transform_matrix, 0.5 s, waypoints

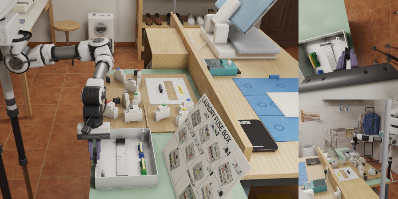R 575 -456 92, 1 -21 -98, -100 0 -1, 12. Base. Camera 641 -1419 881, 11 86 -50, 99 -10 4
matrix: -0.004 -1.000 0.008 0.575 -0.977 0.003 -0.215 -0.456 0.215 -0.008 -0.977 0.092; gripper: 0.012
base: 0.000 0.000 0.000

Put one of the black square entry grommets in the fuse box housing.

matrix: -0.009 -1.000 0.000 0.576 -0.979 0.009 -0.205 -0.457 0.205 -0.002 -0.979 0.085; gripper: 0.000
